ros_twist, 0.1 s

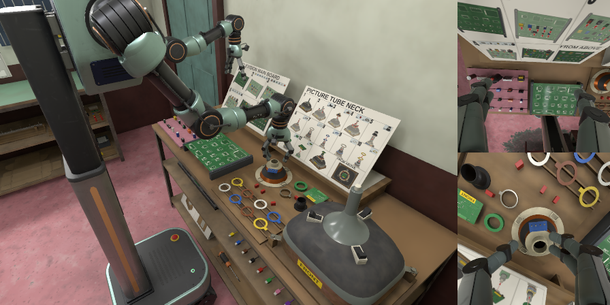R 553 -219 129, 0 1 -100, -62 79 1, 49, tips 0 -34 146, 12 32 147, -12 32 147. L 657 238 338, 0 0 -100, 0 -100 0, 126, tips 0 75 145, 12 -74 147, -12 -74 147. Base. Camera -57 -885 760, 41 72 -56, 85 -53 -4

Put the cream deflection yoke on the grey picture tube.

right_twist: {linear: {x: 0.051, y: 0.071, z: -0.031}, angular: {x: -0.04, y: 0.01, z: 0.03}}
right_gripper: {position: 0.048}
right_thumb: {thumb_x: 0.000, thumb_y: 0.000, thumb_z: 0.000}
right_index: {index_x: 0.000, index_y: 0.000, index_z: 0.000}
right_middle: {middle_x: 0.000, middle_y: 0.000, middle_z: 0.000}
left_twist: {linear: {x: 0.000, y: 0.000, z: 0.000}, angular: {x: 0.00, y: 0.00, z: 0.00}}
left_gripper: {position: 0.126}
left_thumb: {thumb_x: 0.000, thumb_y: 0.000, thumb_z: 0.000}
left_index: {index_x: 0.000, index_y: 0.000, index_z: 0.000}
left_middle: {middle_x: 0.000, middle_y: 0.000, middle_z: 0.000}
cmd_vel: {linear: {x: 0.000, y: 0.000}, angular: {z: 0.00}}
